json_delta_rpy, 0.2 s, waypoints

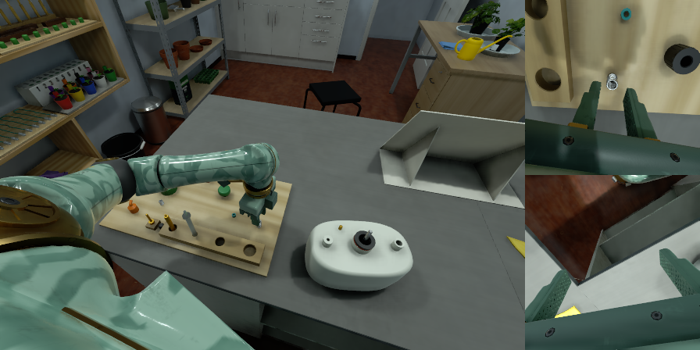R 305 -290 189, 0 0 -100, 0 100 0, 110. L 412 247 64, 1 0 -100, 99 16 1, 29. Base. Head 35 47. Camera 141 45 598, 56 39 -74, 57 -82 0

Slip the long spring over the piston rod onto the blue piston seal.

{"right": {"position": {"x": 0.0, "y": 0.1, "z": 0.0}}, "left": {"position": {"x": -0.5, "y": -0.6, "z": -15.4}}}
